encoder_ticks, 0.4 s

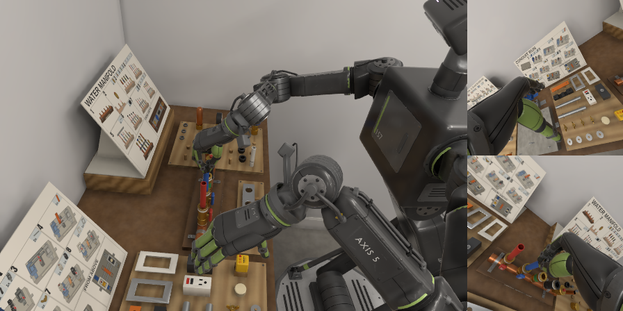R joints 71 19 -67 96 35 -97 70, 554 -48 1007, 2 -1 -100, 99 -13 2, 0, tips 15 41 124, 23 50 125, 6 50 124, -10 40 62, -21 39 56. L joints 74 59 -50 107 64 -90 39, 517 299 1114, 0 0 -100, -100 0 0, 96, tips 15 12 123, 21 -106 124, 4 -106 125, -13 -107 122, -28 -104 102. Torso joints 451. Base. Camera 584 650 1635, -11 -76 -64, -99 8 8
2857,2270,1285,3141,2452,948,2843,0,15,41,124,23,50,125,6,50,124,-10,40,62,-21,39,56,2892,2714,1482,3261,2778,1026,2488,96,15,12,123,21,-106,124,4,-106,125,-13,-107,122,-28,-104,102,451,0,0,2048

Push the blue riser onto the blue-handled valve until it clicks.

2858,2267,1286,3136,2460,942,2837,0,16,51,121,22,46,123,6,46,123,-10,41,61,-21,40,55,2893,2713,1481,3259,2778,1026,2487,96,15,12,123,21,-106,124,4,-106,125,-13,-107,122,-28,-104,102,450,0,0,2048
